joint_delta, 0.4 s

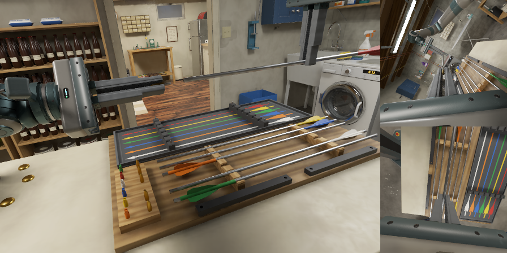R joints 126 64 -102 109 -68 104 -32, 502 -399 284, 0 0 -100, 98 -21 0, 8. L joints 117 25 -144 96 53 63 172, 582 -33 278, -21 -98 0, -60 13 -79, 7. Torso joints 711. Base. Camera 202 128 373, 78 -47 -42, -54 -84 -7

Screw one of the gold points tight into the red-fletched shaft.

R500500500500500500500492 L499493508505508488495493 B500500500
